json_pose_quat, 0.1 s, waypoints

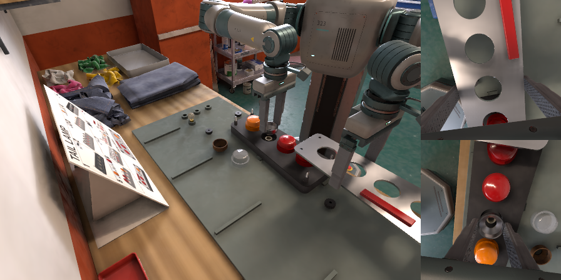R 614 -2 89, 0 0 -100, 96 -27 0, 50. L 695 263 106, 0 0 -100, 95 -31 0, 122. Base. Camera 1211 284 546, -58 -53 -62, -64 77 -7
{"right": {"position": [0.614, -0.002, 0.089], "rotation": [0.001, 0.797, 0.604, -0.003], "gripper": 0.050}, "left": {"position": [0.695, 0.263, 0.106], "rotation": [0.000, 0.810, 0.587, 0.000], "gripper": 0.122}, "base": [0.000, 0.000, 0.000]}

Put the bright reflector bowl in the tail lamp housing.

{"right": {"position": [0.614, -0.001, 0.083], "rotation": [0.002, 0.796, 0.605, -0.001], "gripper": 0.047}, "left": {"rotation": [-0.002, 0.807, 0.591, 0.001], "gripper": 0.112}}
